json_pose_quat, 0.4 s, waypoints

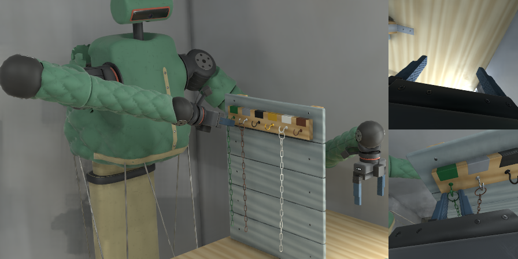R 484 39 1239, 0 94 -34, 100 0 0, 24. L 809 353 981, 0 0 -100, 0 100 0, 110. Camera 2022 -1321 1708, -76 61 -23, 63 77 -5
{"right": {"position": [0.484, 0.039, 1.239], "rotation": [0.408, -0.579, -0.579, -0.405], "gripper": 0.024}, "left": {"position": [0.809, 0.353, 0.981], "rotation": [0.001, 0.000, -1.000, -0.001], "gripper": 0.110}}

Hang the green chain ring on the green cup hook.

{"right": {"position": [0.485, 0.040, 1.235], "rotation": [0.452, -0.543, -0.544, -0.452], "gripper": 0.019}}
